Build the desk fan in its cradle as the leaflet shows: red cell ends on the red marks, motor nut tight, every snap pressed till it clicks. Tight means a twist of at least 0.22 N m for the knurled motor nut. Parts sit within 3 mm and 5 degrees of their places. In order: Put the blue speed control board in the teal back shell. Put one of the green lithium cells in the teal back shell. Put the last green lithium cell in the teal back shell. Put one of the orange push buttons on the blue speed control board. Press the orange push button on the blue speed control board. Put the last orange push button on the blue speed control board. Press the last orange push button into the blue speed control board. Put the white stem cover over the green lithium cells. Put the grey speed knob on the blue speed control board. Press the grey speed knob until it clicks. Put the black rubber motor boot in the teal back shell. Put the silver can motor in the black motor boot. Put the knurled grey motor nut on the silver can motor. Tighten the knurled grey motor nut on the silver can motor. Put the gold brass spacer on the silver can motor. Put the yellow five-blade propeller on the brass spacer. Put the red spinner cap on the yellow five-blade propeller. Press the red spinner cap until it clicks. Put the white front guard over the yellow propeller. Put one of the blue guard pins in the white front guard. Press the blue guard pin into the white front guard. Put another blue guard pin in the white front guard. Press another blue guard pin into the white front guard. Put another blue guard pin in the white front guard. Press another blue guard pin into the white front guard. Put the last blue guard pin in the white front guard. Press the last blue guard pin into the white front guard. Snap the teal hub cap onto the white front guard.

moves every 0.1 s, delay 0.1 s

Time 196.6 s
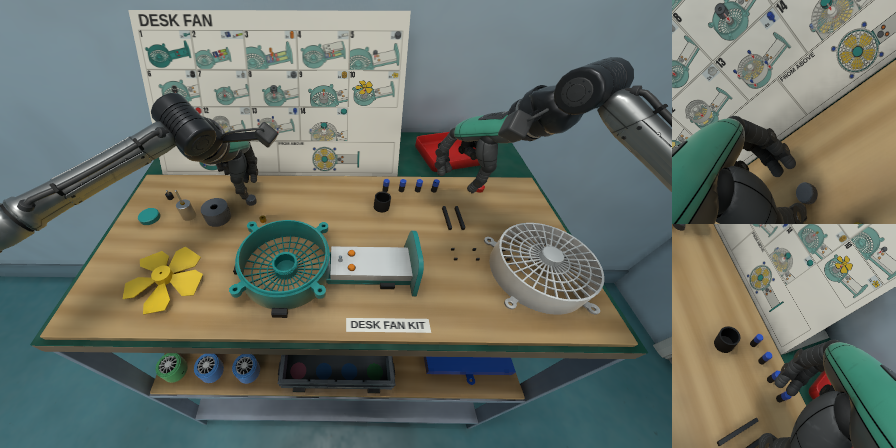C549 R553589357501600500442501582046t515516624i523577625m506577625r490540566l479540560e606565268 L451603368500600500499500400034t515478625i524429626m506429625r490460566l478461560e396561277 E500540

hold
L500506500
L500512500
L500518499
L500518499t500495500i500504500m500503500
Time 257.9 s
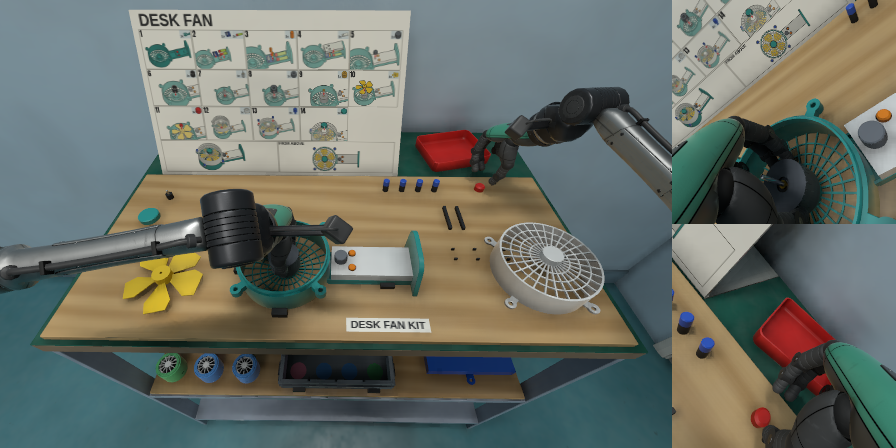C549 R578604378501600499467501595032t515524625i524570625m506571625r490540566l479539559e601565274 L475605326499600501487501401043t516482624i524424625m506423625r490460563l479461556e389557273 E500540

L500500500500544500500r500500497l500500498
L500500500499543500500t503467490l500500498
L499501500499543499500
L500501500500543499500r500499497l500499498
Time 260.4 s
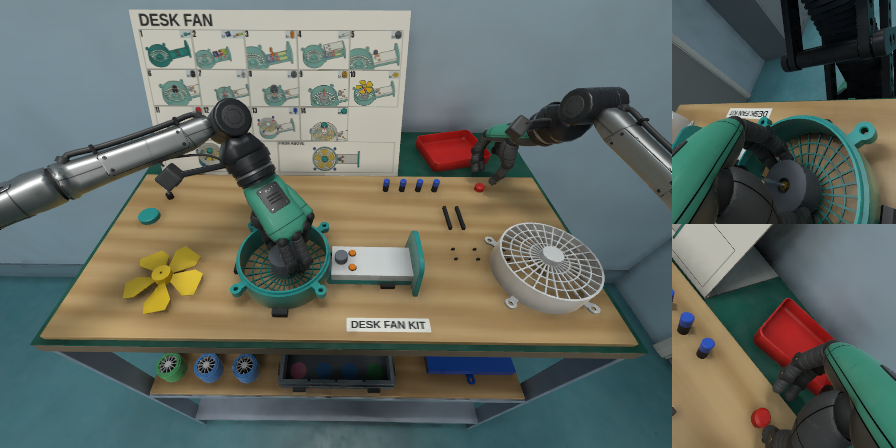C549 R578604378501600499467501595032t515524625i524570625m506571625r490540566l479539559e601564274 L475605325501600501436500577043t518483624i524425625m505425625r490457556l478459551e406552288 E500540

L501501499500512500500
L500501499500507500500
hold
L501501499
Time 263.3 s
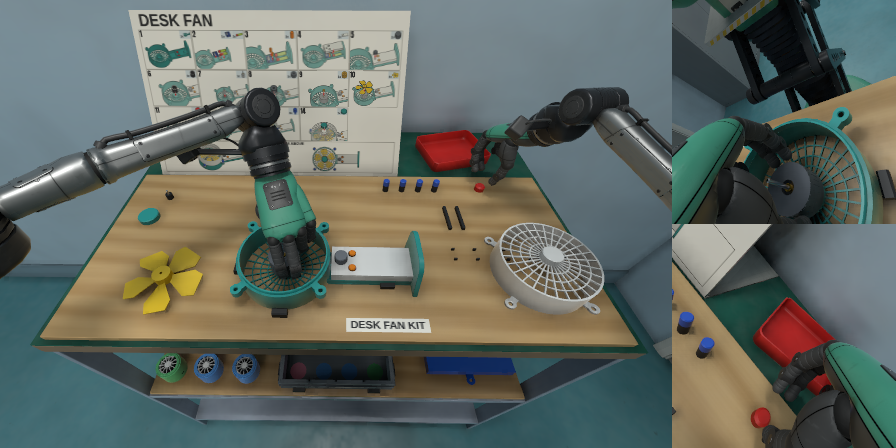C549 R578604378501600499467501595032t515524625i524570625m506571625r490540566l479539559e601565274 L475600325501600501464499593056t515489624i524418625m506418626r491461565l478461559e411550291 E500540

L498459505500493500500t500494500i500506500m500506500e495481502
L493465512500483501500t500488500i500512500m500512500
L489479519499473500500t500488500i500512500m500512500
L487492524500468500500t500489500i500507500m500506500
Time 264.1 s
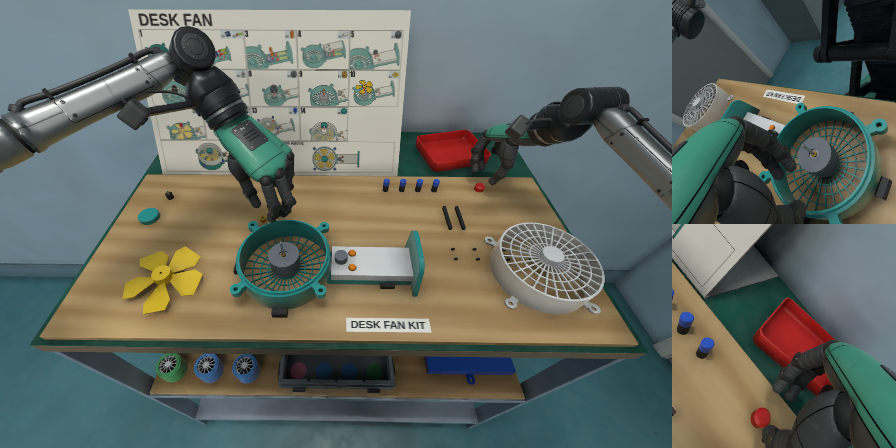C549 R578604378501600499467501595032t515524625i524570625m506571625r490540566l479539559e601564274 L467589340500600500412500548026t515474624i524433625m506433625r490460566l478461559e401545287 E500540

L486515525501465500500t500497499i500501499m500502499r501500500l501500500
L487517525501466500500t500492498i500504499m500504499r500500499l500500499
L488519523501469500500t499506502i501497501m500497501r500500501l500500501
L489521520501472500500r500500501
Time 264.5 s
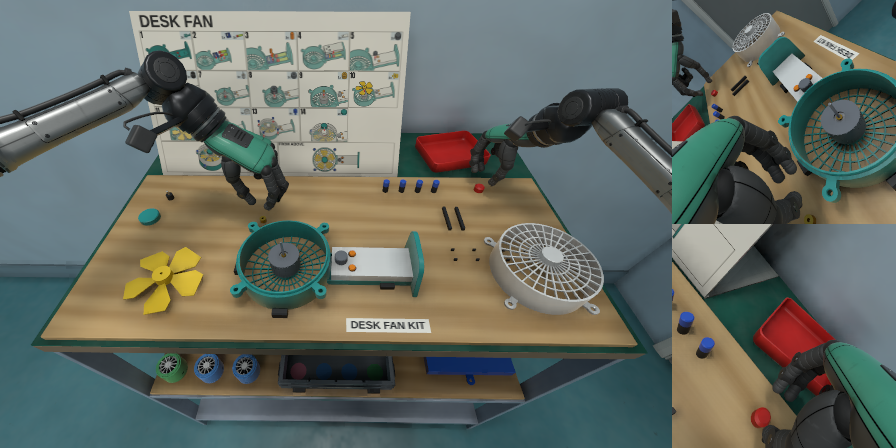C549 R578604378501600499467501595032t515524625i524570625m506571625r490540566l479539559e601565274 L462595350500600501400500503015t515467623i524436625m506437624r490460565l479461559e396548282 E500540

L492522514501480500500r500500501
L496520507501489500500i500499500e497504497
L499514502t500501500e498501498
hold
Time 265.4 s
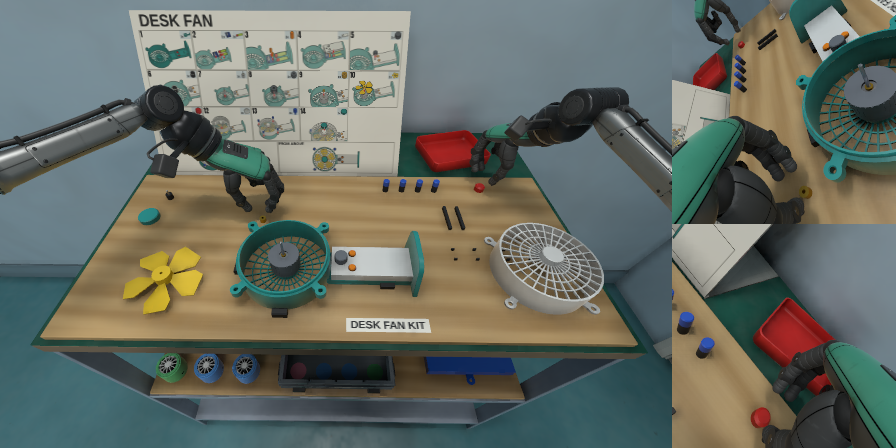C549 R578604378501600499467501595032t515524625i524570625m506571625r490540566l479539559e601565274 L460603354500600501401500483024t515473625i524434625m506434625r490460566l479461559e394549281 E500540

L500512501
L500517501
L500518500t500496500i500503500m500503500
L500514499t500494500i500505500m500505500
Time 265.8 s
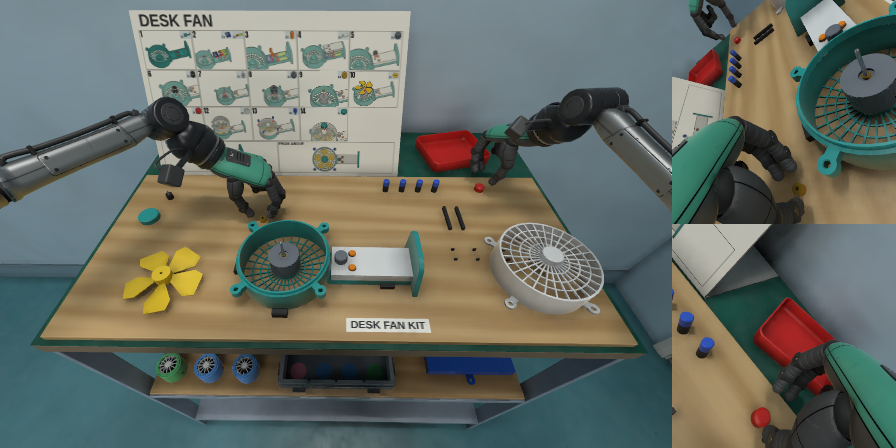C549 R578604378501600499467501595032t515524625i524570625m506571625r490540566l479539559e601565274 L460610355500600501401500483023t515472625i524434625m506435625r490460566l479461559e395552281 E500540

L500507500t500494500
L500502500t500495500i500505500m500505500
Lt500494500i500505500m500505500
Lt500493499i500505500m500505500
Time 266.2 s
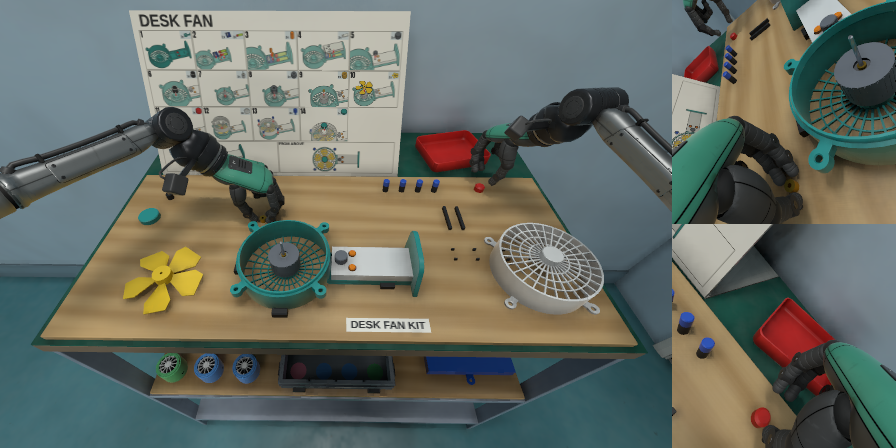C549 R578604378501600499467501595032t515524625i524570625m506571625r490540566l479539559e601565274 L460611355500600501401500483011t515467625i524441625m506441625r490460566l479461559e396553281 E500540

L500502500t500492499i500505500m500505500
Lt500492499i500505500m500505500
Lt500497499i500506500m501500500
R500500500 Lt500494498i499502499m500501499
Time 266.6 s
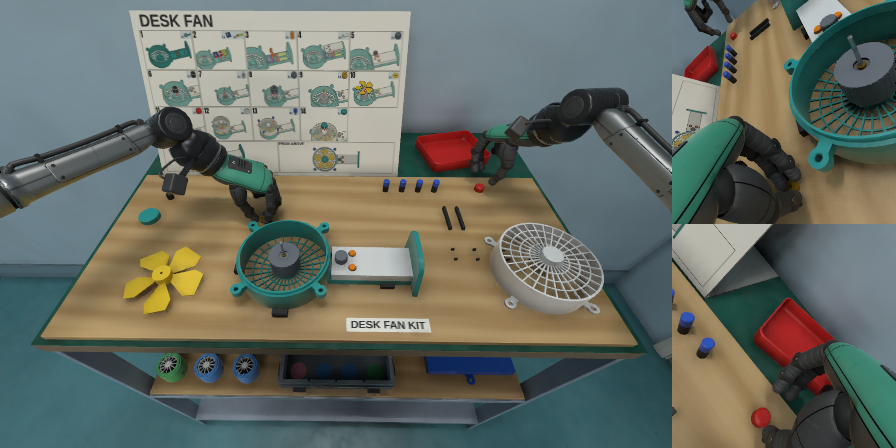C549 R578604378501600499467501595032t515524625i524570625m506571625r490540566l479539559e601565274 L459611355500600501401500483005t515465626i525445626m506445626r490460566l479461559e396553281 E500540

L501497500t501489496i498502498m500503498r500500498l500500498
L500489500i499501498r500500497l501500497
L502476497i499504498m500504498r500500497
L504464492m500505498r500500497l501499497
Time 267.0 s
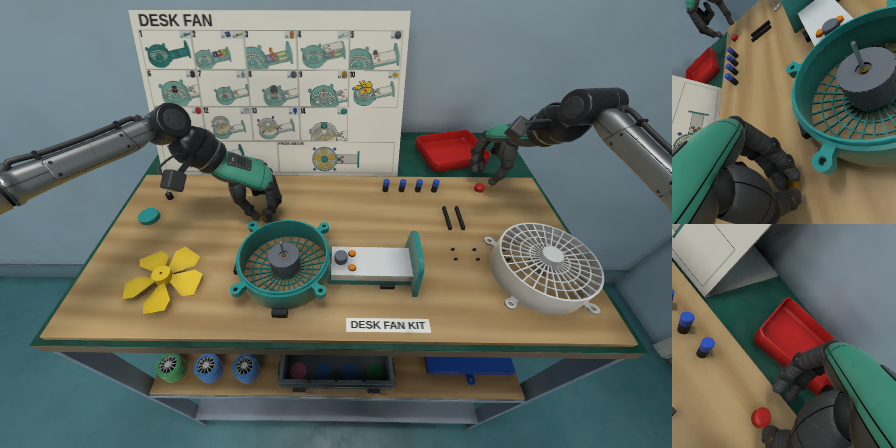C549 R578604377501600499467501595032t515524625i524570625m506571625r490540566l479539559e601565273 L460607354500600501401500484004t515463624i524444625m506444625r490460563l479461557e395551280 E500540

L509461481e488483493
L515465469t500492498r500500497l500500498e485484490
L520472460r500500497l500500498e484487487
L523478456e486491487
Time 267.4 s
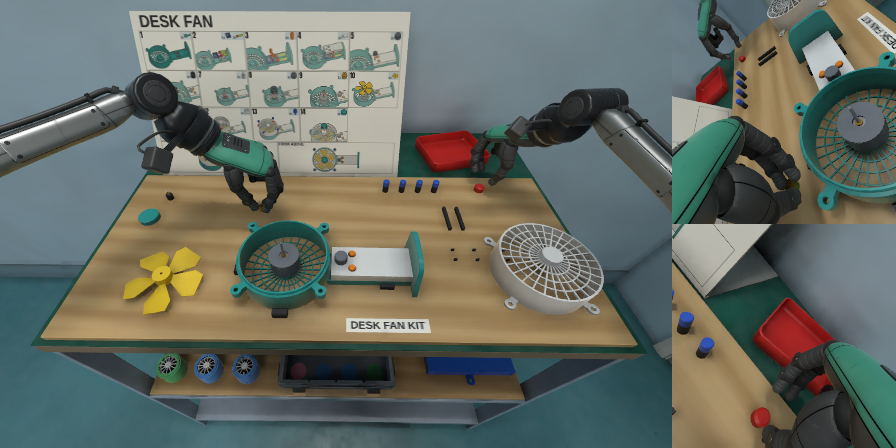C549 R578604378501600499467501595032t515524625i524570625m506571625r490540566l479539559e601565274 L465593344500600502401500483004t515464625i524445625m507445625r490460560l479460554e389545277 E500540

L523483456
L521489458i499504499r500499499l500499499
L516496468
L510504481
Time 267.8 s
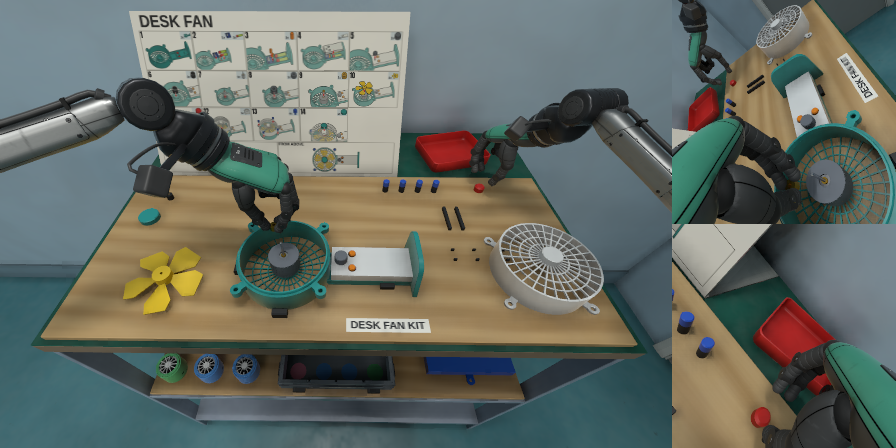C549 R578604378501600499467501595032t515524625i524570625m506571625r490540566l479539559e601565274 L474588328500600502401500483004t515464625i524445626m507445625r490459558l479459553e385543272 E500540

L504508492r499499499
L501505497
L500501499
hold
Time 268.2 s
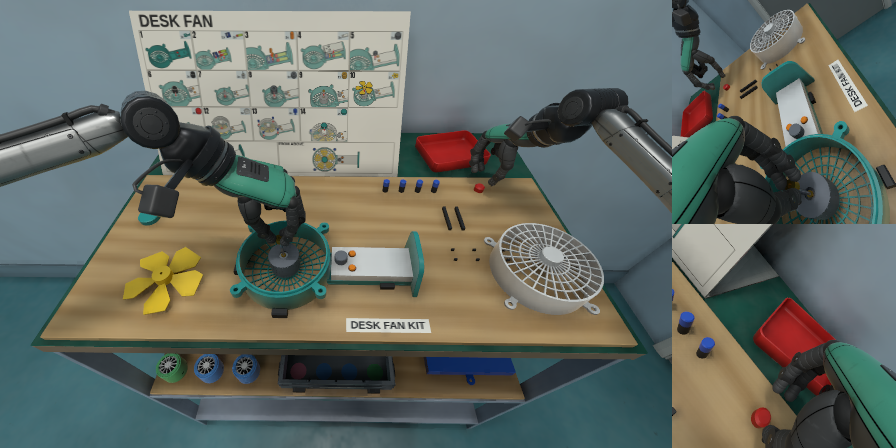C549 R578604378501600499467501595032t515524625i524570625m506571625r490540566l479539559e601565274 L475590325500600501401500483004t515464625i524445626m507445625r490459558l478459552e385544272 E500540

hold
L500501501499500499500
L500502503
L500504502499500499500
L500506501
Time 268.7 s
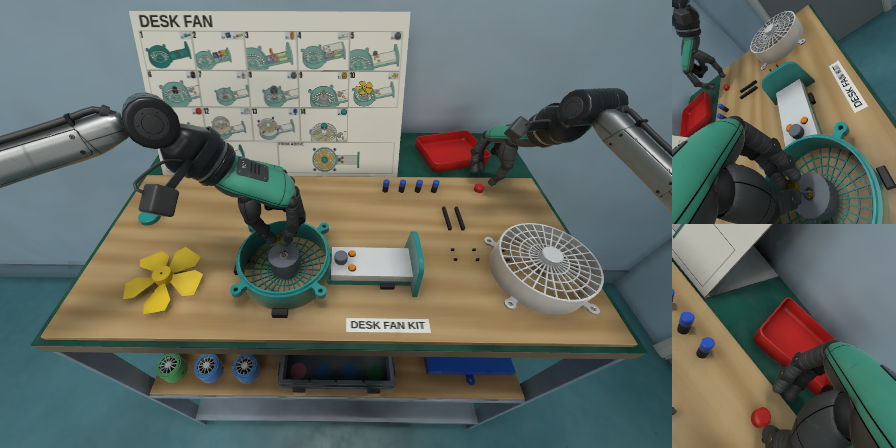C549 R578604378501600499467501595032t515524625i524570625m506571625r490540566l479539559e601565274 L475591326501600500401501483004t515464625i524445626m507445625r490459558l478459552e385545272 E500540

L499511500
L499514500
L500516500
L500515500
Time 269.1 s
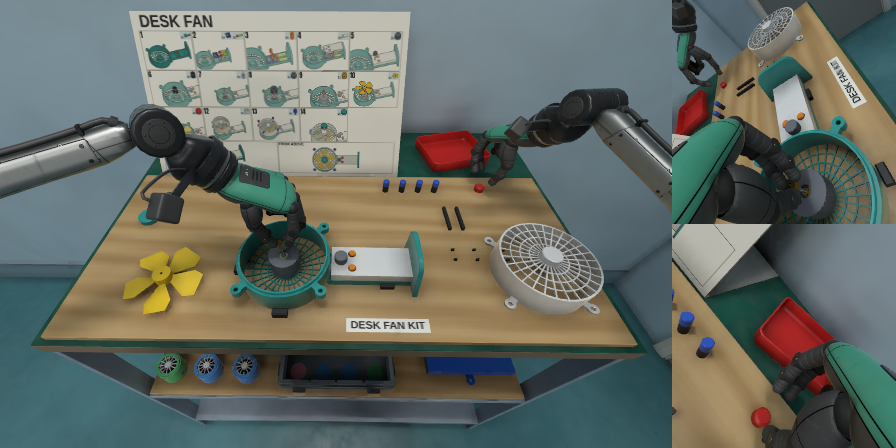C549 R578604378501600499467501595032t515524625i524570625m506571625r490540566l479539559e601565274 L475596326501600500401501484004t515463625i524445626m507445625r490459558l478459552e386547272 E500540

L500511500
L500505500
hold
L500500500
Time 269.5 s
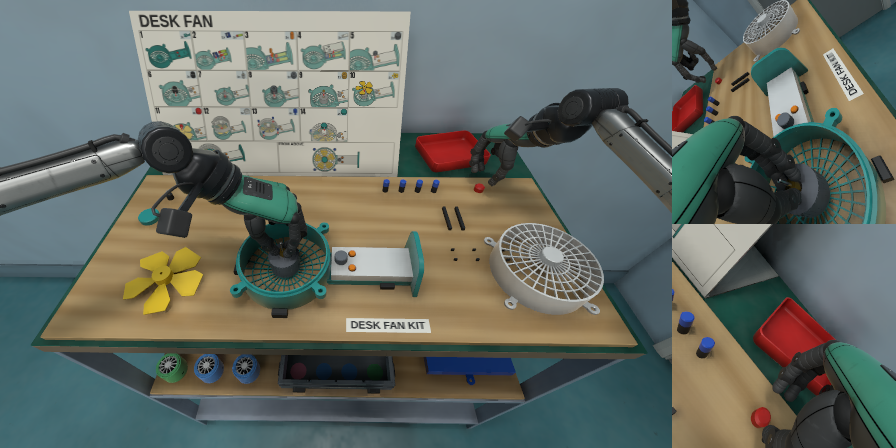C549 R578604378501600499467501595032t515524625i524570625m506571625r490540566l479539559e601565274 L475599326501600500401501483004t515464625i524445626m507445625r490459558l478459552e386548272 E500540

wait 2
Lt500496499i500502499m500502499
Lt499500500i500501500m500501500
Lt500501500i500499500m500499500
Lt500501500i500498500m500498500
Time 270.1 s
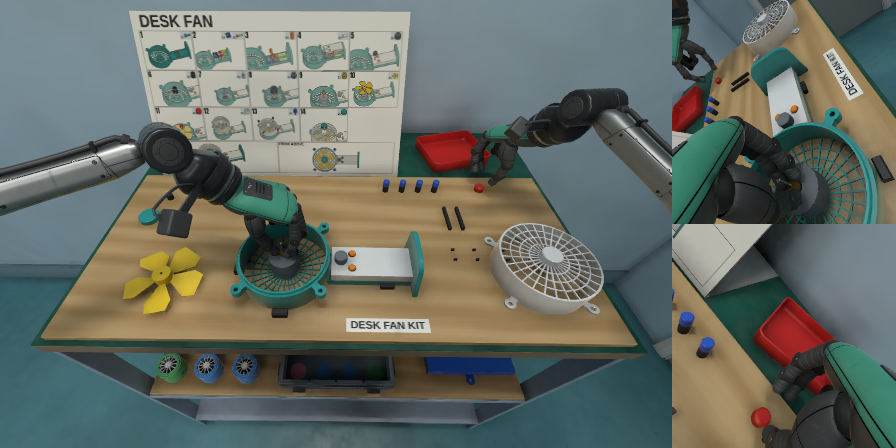C549 R578604378501600499467501595032t515524625i524570625m506571625r490540566l479539559e601565274 L475599326501600500401501483005t515465625i524444626m507444626r490459558l478459552e386548272 E500540

Lt500502500i500497500m500497500
Lt500503500i500497500m500497500
Lt500505500i499494500m500494500r500500502l500501502
L500500499t500503500i499496500r500500504l501502503
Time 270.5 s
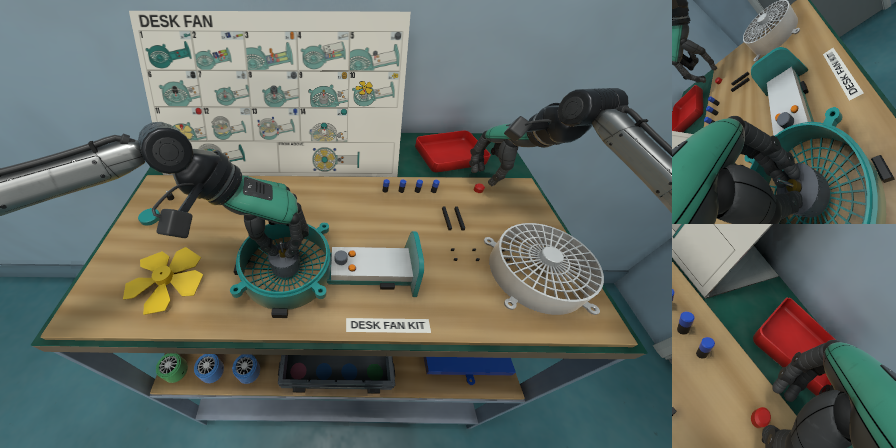C549 R578604378501600499467501595032t515524625i524570625m506571625r490540566l479539559e601565274 L475599326501600500401501483013t515468625i524440626m507440626r490459558l478459553e386548272 E500540

Lm500497500r500501503l500501505
Lt500500499r500500502
Lr500500502l500500504
Ll501500502
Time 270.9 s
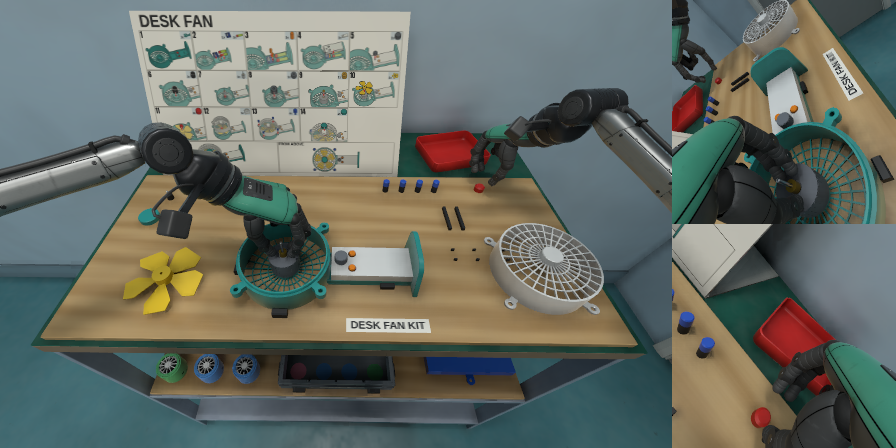C549 R578604378501600499467501595032t515524625i524570625m506571625r490540566l479539559e601565274 L475600326501600500401501483017t515469625i523437626m507437626r490459562l478461557e386548272 E500540

L500496500t500504500i500496500m499496500r500500502
L500489500t500510500i500490500m499490500r500500502l501500501
L498478500500501500500t500511500i500488500m500488500r500500502e498489501
L495466500500503500500
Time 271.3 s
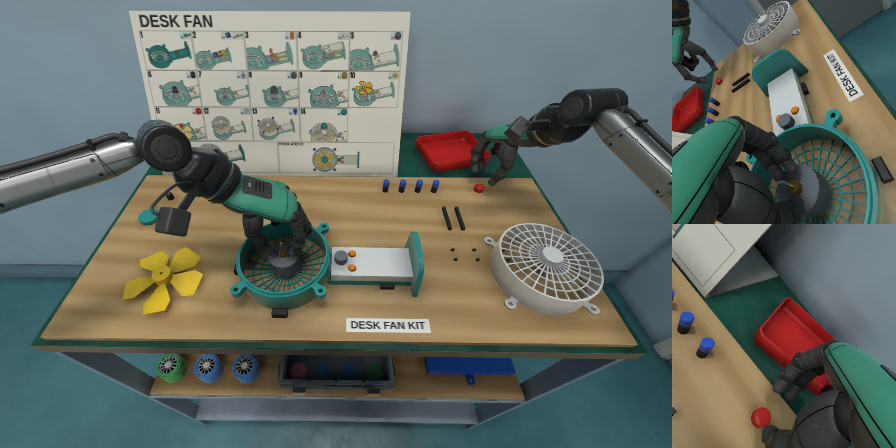C549 R578604378501600499467501595032t515524625i524570625m506571625r490540566l479539559e601565274 L475597326501600500401501484030t515476624i523431626m506430626r490459564l479461559e385546272 E500540

L483466498500510500500t500504500r500501501
L467477496500519500500r500501501
L454492495500527500500
L449503495500530500500
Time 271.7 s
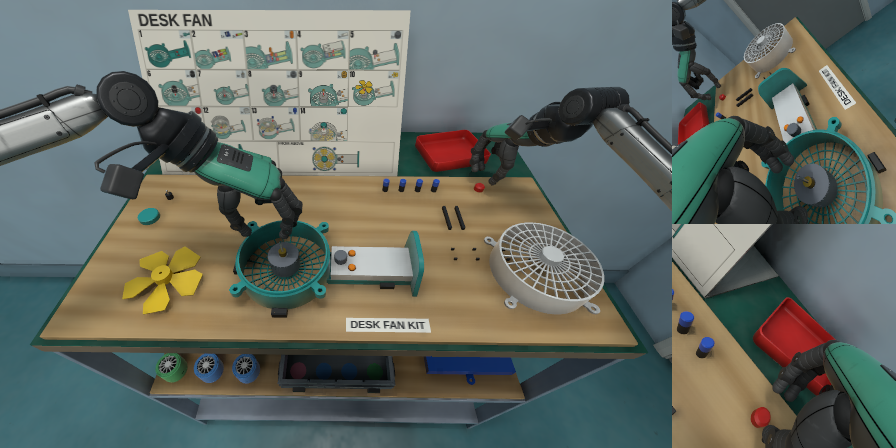C549 R578604378501600499467501595032t515524625i524570625m506571625r490540566l479539559e601565274 L466585325501600501400501502042t515481624i523425626m507424626r490460566l479461560e382543268 E500540

L448511495499530501500
L449515494499530501500e497500495
L449517494500530501500
L449517495500530501500
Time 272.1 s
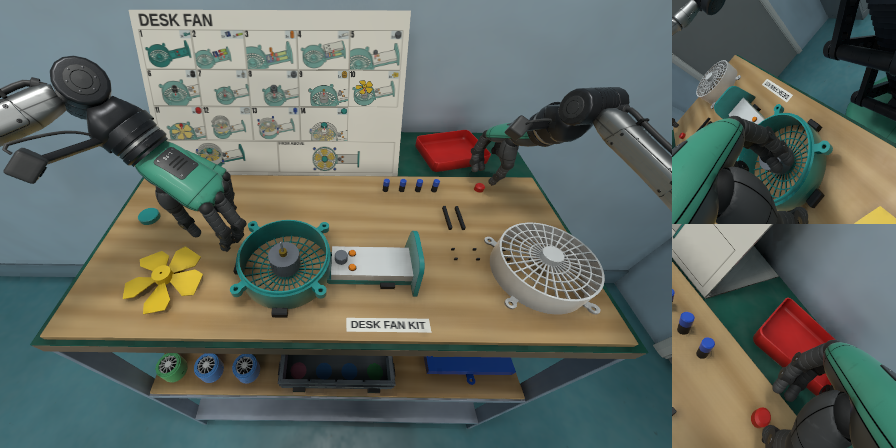C549 R578604378501600499467501595032t515524625i524570625m506571625r490540566l479539559e601564274 L445590323501600501409501542042t515482624i523425626m507424626r490460566l479461560e380543265 E500540

L452519494500528501500
L457519495500525501500
L467518496499519501500
L480516498499512501500
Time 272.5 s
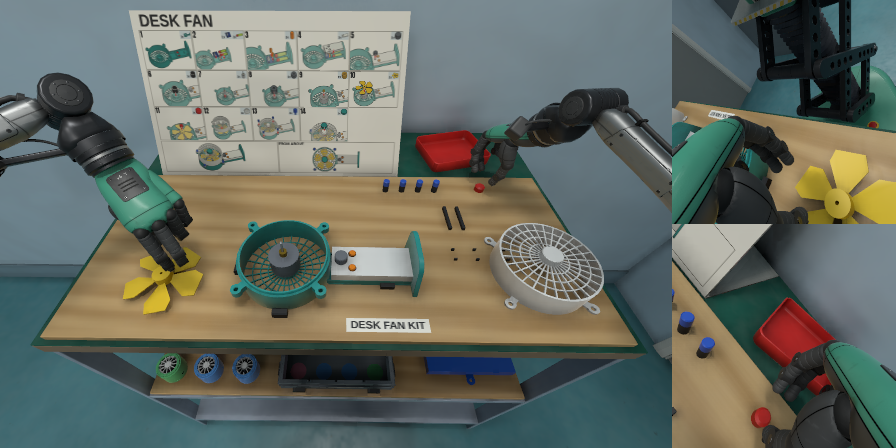C549 R578604378501600499467501595032t515524625i524570625m506571625r490540566l479539559e601565274 L427597321501600502431500572042t515482624i523425626m507424626r490460566l479461560e380545265 E500540

L491512498500506501500
hold
hold
L500500500
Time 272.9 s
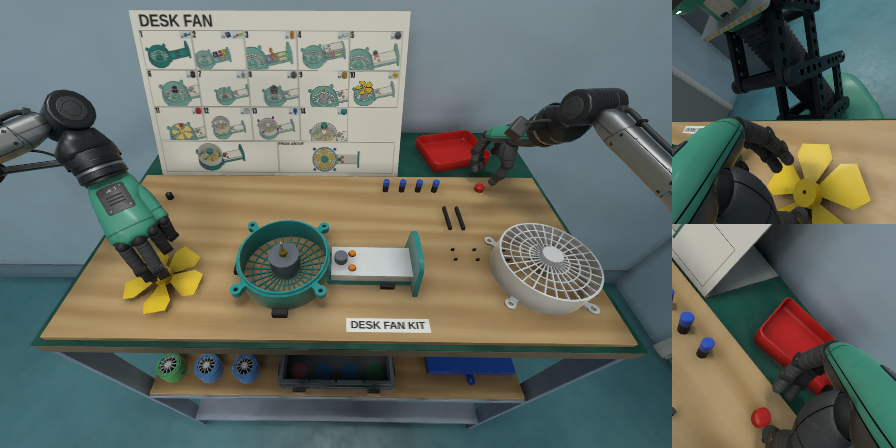C549 R578604378501600499467501595032t515524625i524570625m506571625r490540566l479539559e601565274 L423601320501600501436499577042t515482624i523425626m507424626r490460566l479461560e381546265 E500540

hold
L500501500
L500506501
L501512501500501500500
L501517500
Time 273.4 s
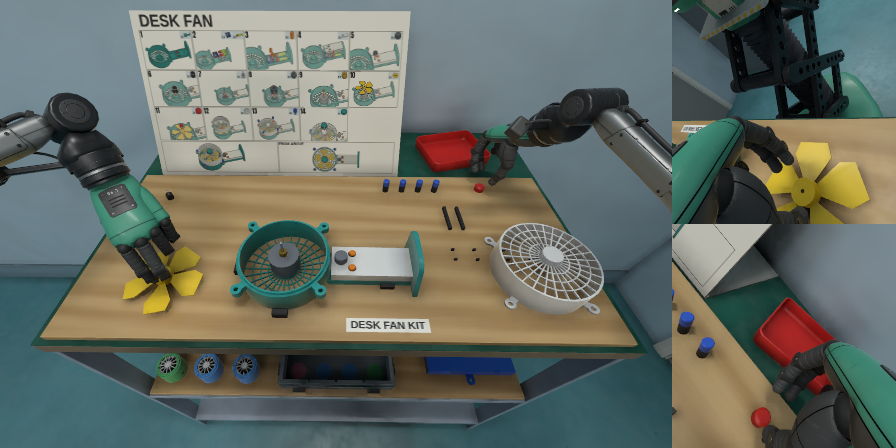C549 R578604378501600499467501595032t515524625i524570625m506571625r490540566l479539559e601565274 L423603321500600501437499577042t515482624i523425626m507424626r490460566l479461560e381547266 E500540

L500518500t500497500i500504500m500504500
L499514499t500495500i500506500m500506500
L500508500t500495500i500506500m500506500
L500504500t500496500i500506500m500506500
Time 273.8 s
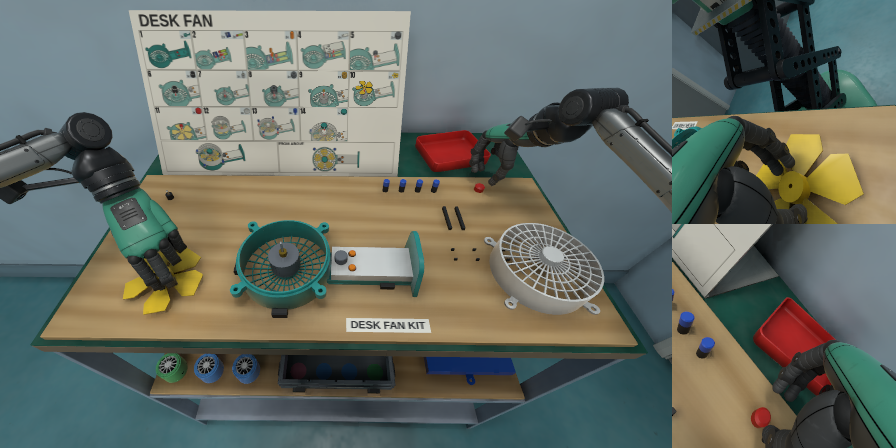C549 R578604378501600499467501595032t515524625i524570625m506571625r490540566l479539559e601565274 L424609320501600501437500578033t515477624i524430626m507430626r490460566l479461560e382548266 E500540

L500502500t500496500i500506500m500506500
Lt500496500i500507500m500506500
Lt500496500i500507499m500506499
Lt500501500i500508499m500503499
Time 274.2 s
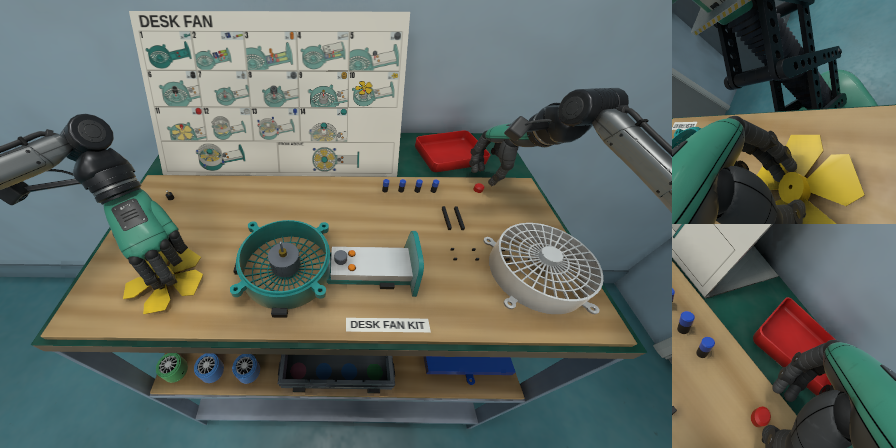C549 R578604378501600499467501595032t515524625i524570625m506571625r490540566l479539559e601565274 L424609320501600501437500578024t515475625i524435626m507436626r490460566l479461560e382548266 E500540

Lt500499499i500503499
Lt500491498i499505499m499505498r500500499l500500499
L499498501t501482496i498508498m499508497r500500497l500500497
L501489501500499500500t502478494i498511497m499510496e499493501
L510478501500496500500r500500497l501500497
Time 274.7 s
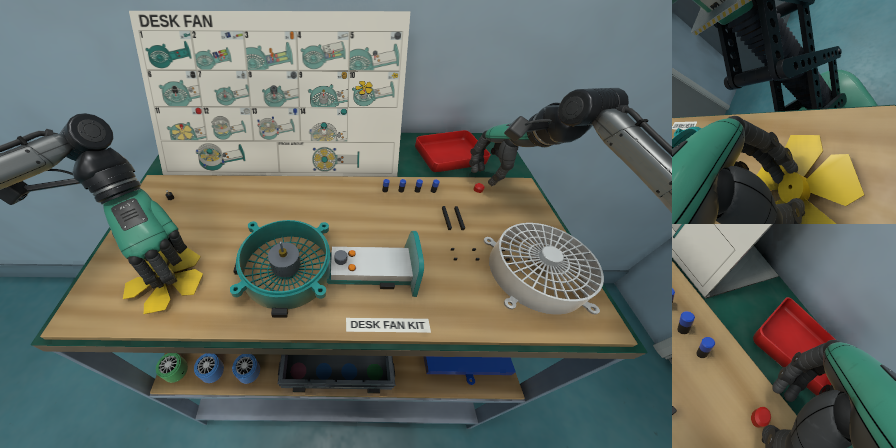C549 R578604378501600499467501595032t515524625i524570625m506571625r490540566l479539559e601565274 L424607320501600501437500577021t515473624i524436626m506437625r490460563l479461557e382548266 E500540

L523467502500492500500i498512496m500511496r500500497l501499497
L536465503500489500500
L545467504500486500500r500500497l500500498
L551472505500484500500m500510496r500499497l500500498
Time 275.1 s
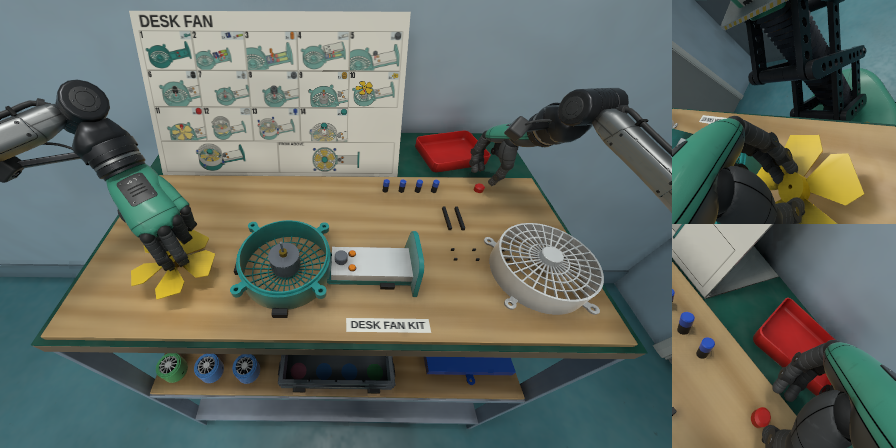C549 R578604378501600499467501595032t515524625i524570625m506571625r490540566l479539559e601565274 L437594322500600501426500568021t515473624i524437626m506437625r490460560l479460554e383545268 E500540

L553475505500483500500e509495514
L554478505500482500500r500499498l500499498e511494516
L555481504500482499500e512496516
L554487504500482499500e514499516
